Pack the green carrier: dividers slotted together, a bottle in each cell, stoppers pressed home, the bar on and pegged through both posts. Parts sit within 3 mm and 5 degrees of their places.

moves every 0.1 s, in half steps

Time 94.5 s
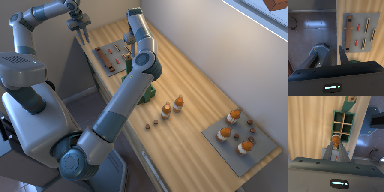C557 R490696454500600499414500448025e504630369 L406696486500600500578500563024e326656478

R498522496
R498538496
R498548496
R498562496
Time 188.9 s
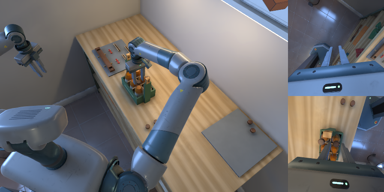C557 R494710418500600500415500447042e547627352 L356696419500600500535500594024e291656371

R542450525500490500500
R573464542500480498500
R603480550502472496500e514514497
R621492545502468496500e523520494
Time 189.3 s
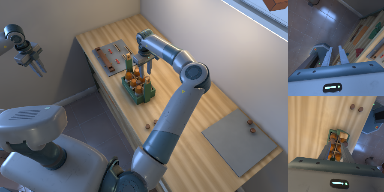C557 R506705425501600500422501437042e548627351 L356696419500600500535500594024e291656371

R632502526502466496500
R636510500502466496500
R638514476502466496500
R637518460502468496500
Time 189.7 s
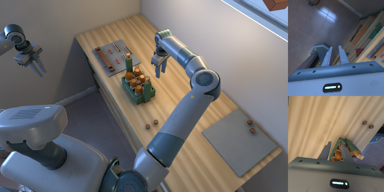C557 R529707425503600502437503423042e557631346 L356696419500600500535500594024e291656371

R634520450500468496500
R631520442500468496500e571518433
R629520438500468496500e568516429
R627520433500468496500e566516425
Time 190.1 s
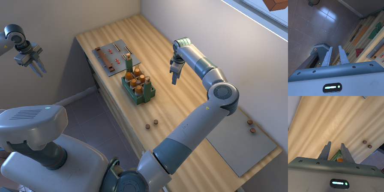C557 R552710416504600503453504412042e571634334 L356696419500600500535500594024e291656371

R627520433500468496500
R628520431500468496500
R626522431500468496500
R626520429498468496500
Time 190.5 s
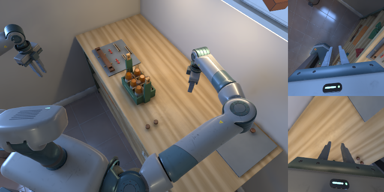C557 R573714405506600504471506405042e582638320 L357696419500600500535500594024e291656371

R626520429498468494500
R624520429498468494500e538522427
R624520429500468494500e533518430
R624520427498468496500
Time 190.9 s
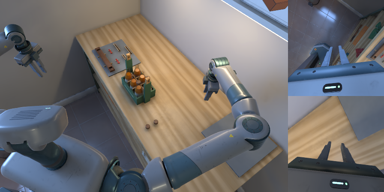C557 R595718394508600505490506401042e589642306 L357696419500600500535500594024e291656371

R624520427498468496500
R624520427498466494500
R624520429498466494500
R624520429498466494500
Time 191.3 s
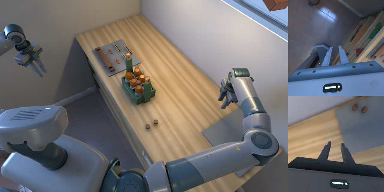C557 R616722382509599506510505401042e594646295 L357696419500600500535500594024e291656371

R624520429498466494500e513522461
R622522429498466494500e511520467
R622522427498466494500e508520471
R622526427499466492500e508522479
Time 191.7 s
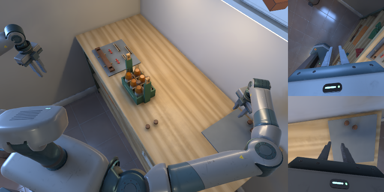C557 R637726370510599507530504405042e596650288 L357696419500600500535500594024e291656371

R622528429499464492500
R620534429497464492500
R609542436497468492500
R594552445498476494500
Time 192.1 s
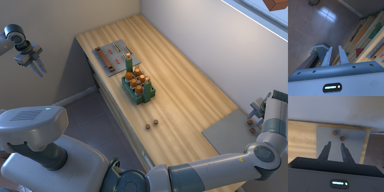C557 R658732358512599508549501413042e597654286 L357696419500600500535500594024e291656371

R569558459500486496500
R540560477
R517548489
hold
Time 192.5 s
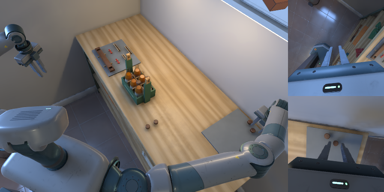C557 R665742354512599508552501415042e597661289 L357696419500600500535500594024e291656371

R500508498500500498500
hold
hold
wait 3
R494496500
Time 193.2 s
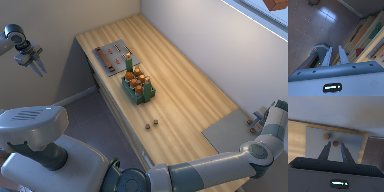C557 R665743354513599508552500415042e597661289 L357696419500600500535500594024e291656371

hold
hold
hold
hold
R498516500
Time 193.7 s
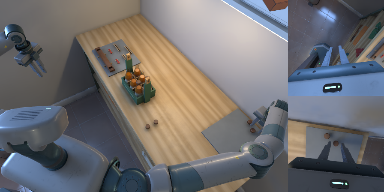C557 R665743355513599508552500415042e597661289 L357696419500600500535500594024e291656371

R498536500
R498548500
R498546500
R498530498
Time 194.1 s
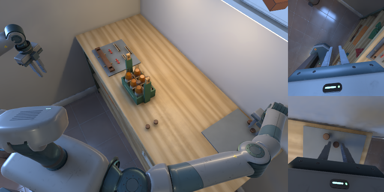C557 R665750355513599508552500415042e596665290 L357696419500600500535500594024e291656371

R498514498
hold
hold
hold
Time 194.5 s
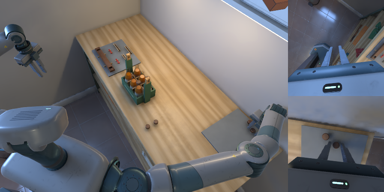C557 R665752355513599508552500415042e596666291 L357696419500600500535500594024e291656371

R498498498500500500460
R498498498500500500460
R498496498500500500466
hold
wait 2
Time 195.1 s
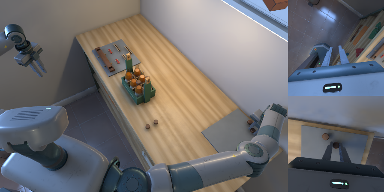C557 R665752355513599508552500415026e596666291 L357696419500600500535500594024e291656371

R496474500
R492452501
R471432510
R448426520e504454476
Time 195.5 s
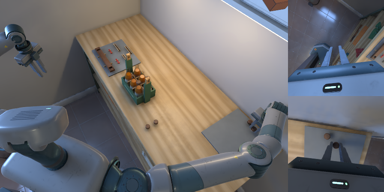C557 R663746355513599508552500415026e597662289 L357696419500600500535500594024e291656371

R419430534e504452474
R398438544e502456480
R384450551
R378458555
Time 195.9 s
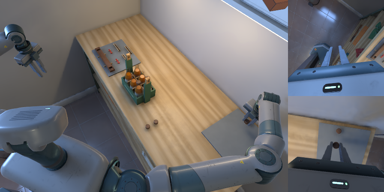C557 R648735363514599508552500415026e597655283 L357696419500600500535500594024e291656371

R375462557
R375464557
R375466557
R373468557e491476539
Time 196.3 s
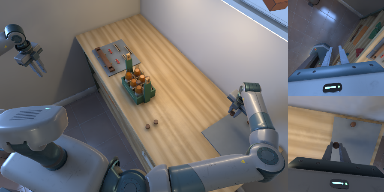C557 R627729373514599508552500415026e597651285 L357696419500600500535500594024e291656371

R375468557e487468545
R375466559e484468555
R375468557
R375468557
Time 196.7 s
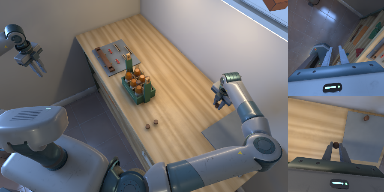C557 R608724382514599509552500415026e595646292 L357696419500600500535500594024e291656371

R375470557
R375468559
R377468559e466470582
R377468559
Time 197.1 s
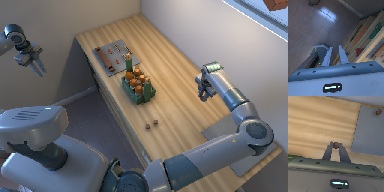C557 R584719393513599508552500415026e590642304 L357696419500600500535500594024e291656371

R377468559
R375470559
R377470559
R379470557e441474590
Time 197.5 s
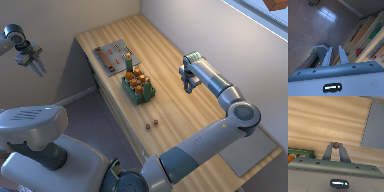C557 R563713404514599508552500415026e583637318 L357696419500600500535500594024e291656371

R377470557e435472589
R377468557
R377470557
R377470557
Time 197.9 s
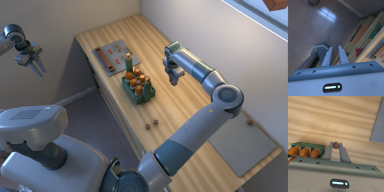C557 R545709413513599508552500415026e571632332 L356696419500600500535500594024e291656371

R376472555
R376472553e410482581
R374474549
R372474545
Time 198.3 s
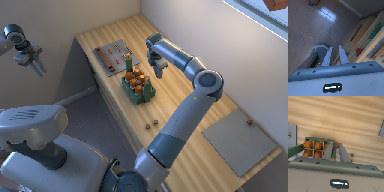C557 R521704424513599508552500415026e557629346 L356696419500600500535500594024e291656371

R369476538
R367482530
R372490522
R381502515e410498547
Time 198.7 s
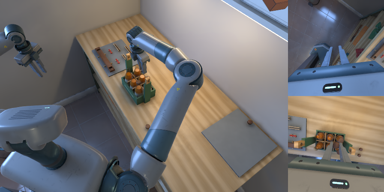C557 R498701430513599508552500415026e541627356 L356696419500600500535500594024e291656371

R407518509
R438532503
R468540500
R490540497
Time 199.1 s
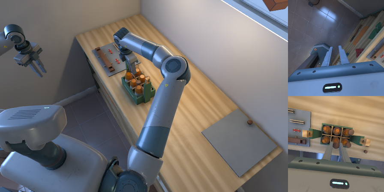C557 R485705431514599508552500415026e532629361 L356696419500600500535500594024e291656371

R500528496
hold
hold
hold
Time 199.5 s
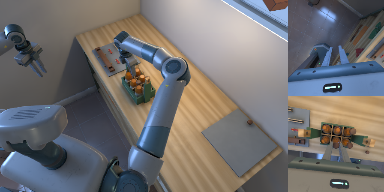C557 R485709431513599508552500415026e532631362 L357696419500600500535500594024e291656371

hold
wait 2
R502498498
R504498498
R506498496
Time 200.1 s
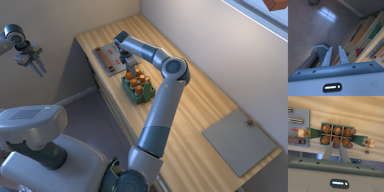C557 R485709431513599508552500415026e532631362 L356696419500600500535500594024e291656371

hold
hold
hold
R502508494
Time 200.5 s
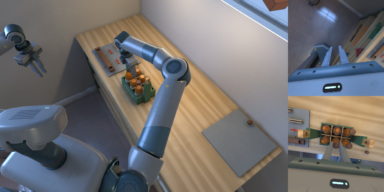C557 R485709431513599508552500415026e532631362 L356696419500600500535500594024e291656371

R503518492
R503526492
R502528496
R502526498
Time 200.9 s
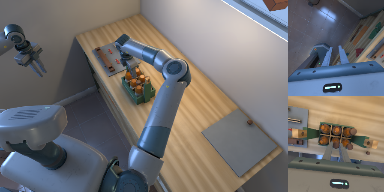C557 R486714431513599508552500415026e533633362 L356696419500600500535500594024e291656371

R502526498
R502524496
R504526496
R504528496
